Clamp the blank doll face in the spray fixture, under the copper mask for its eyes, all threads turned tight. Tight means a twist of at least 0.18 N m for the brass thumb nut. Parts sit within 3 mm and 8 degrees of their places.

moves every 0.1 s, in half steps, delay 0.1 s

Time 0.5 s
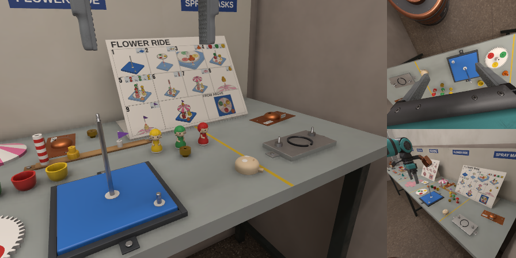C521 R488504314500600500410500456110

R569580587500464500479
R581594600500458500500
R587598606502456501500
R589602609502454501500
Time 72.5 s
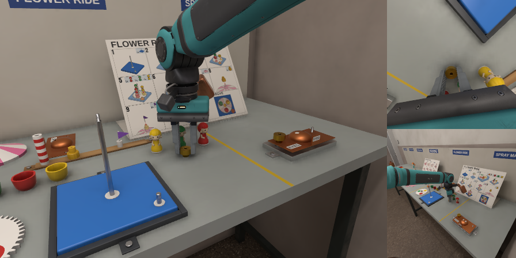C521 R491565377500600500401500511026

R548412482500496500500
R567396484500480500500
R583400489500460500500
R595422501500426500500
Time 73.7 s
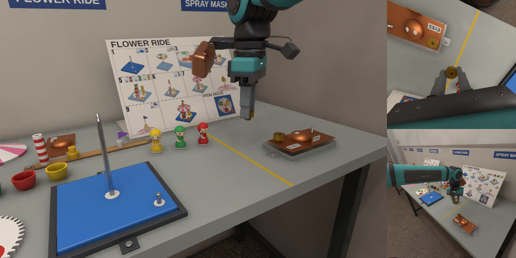C521 R527545381500600500452500412026

R604498528500362500500
R605496527500362498500
R605496526500362498500
R605496525500362498500
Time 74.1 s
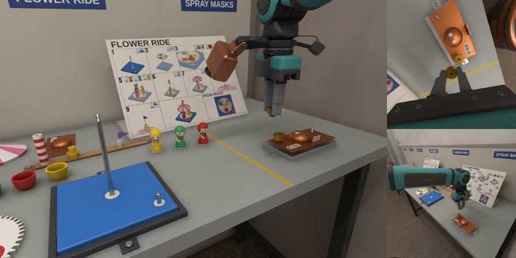C521 R545545386499600500531500405026

R603498524501362498500
R602498524500364500500
R592502522499376499500
R582508522499396498500
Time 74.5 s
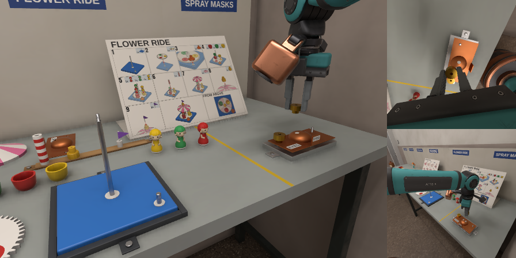C521 R559545390499600500581501441026

R568526520501426497500
R554542518501454497500
R539548512
R523544506
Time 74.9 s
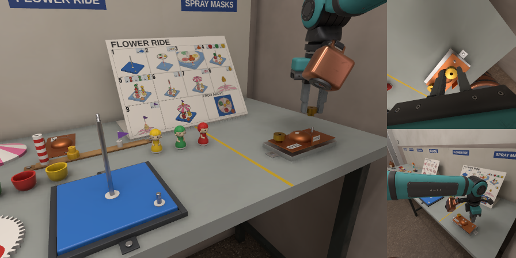C521 R571550394500600500599500486026

R510530503
hold
hold
hold
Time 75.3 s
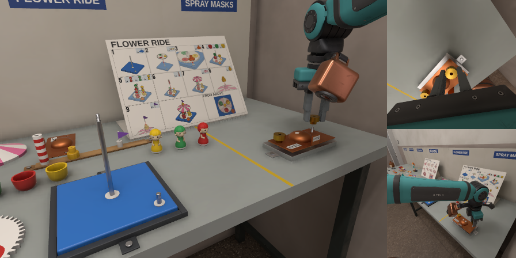C521 R573555395500600500599500488026

hold
R500496498500498500500
hold
R500500496
R500506496
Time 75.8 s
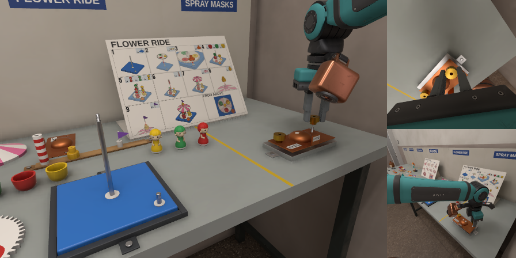C521 R573555395500600500599500489026

R500512496
R500516496
R500518498
R500518498
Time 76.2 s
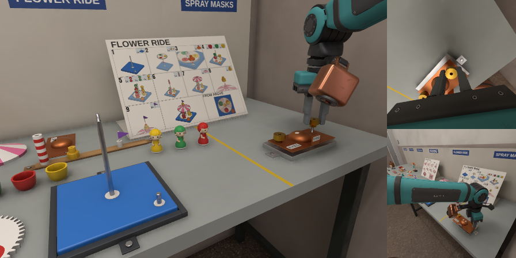C521 R573557394500600500599500489026

R500516498
hold
hold
hold
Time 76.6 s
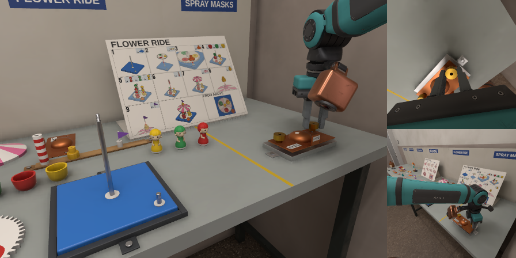C521 R573559394500600500599500489026

R500500500500546500500
R500500500500592500500
R498500500500632500500
R498500501502648499500
R498500501502654499500
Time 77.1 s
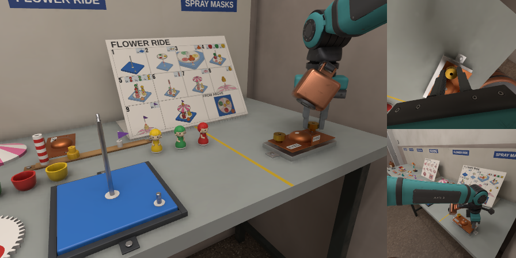C521 R573559394500600499590500457026

R498500501502656499500
R500500503501656501500
R501500503502656501500
R501500503502658501500
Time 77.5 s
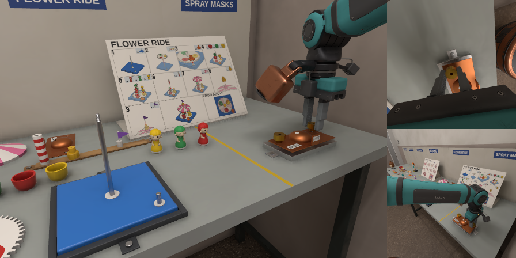C521 R573559394500600499541499409026

R500500502502658500500
R500500504502658500500
R501500504502658499500
R502500504502658499500
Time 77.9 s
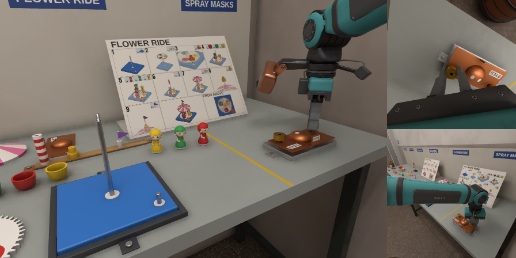C521 R573559395500600500462499408026

R503500503502658499500
R503500502500656500500
R501500503500656500500
R501500502500656500500
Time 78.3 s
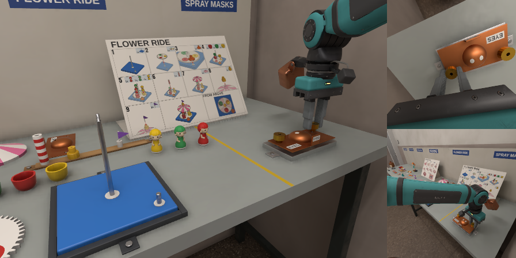C521 R573559395500600500403500475026

R502500502500658498500
R502500502502658498500
R503500501501658497500
R503500501502658499500
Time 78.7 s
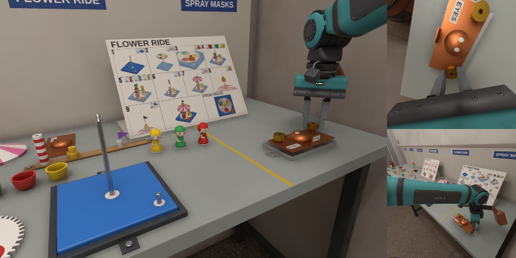C521 R573559395499600499415500553026

R503500500501658499500
R503500499501656498500
R500500500501656498500
R500500500500656498500
